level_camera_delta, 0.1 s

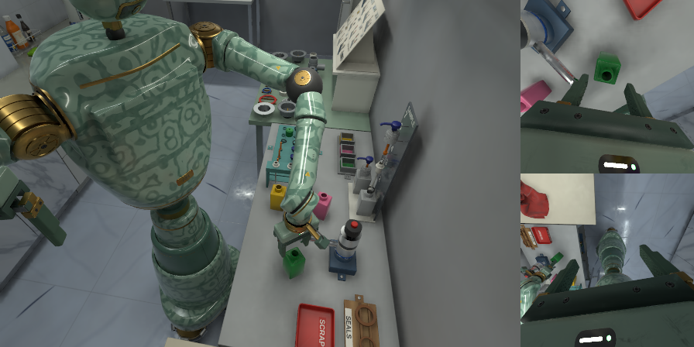R -352 358 221, 0 100 0, -100 1 -8, 110. L 85 750 432, 1 100 1, -89 1 -45, 66. Base. Camera 880, -1 72 69, 100 1 0

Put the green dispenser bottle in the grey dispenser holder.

R500500500 L504501498500500500500 B500500500
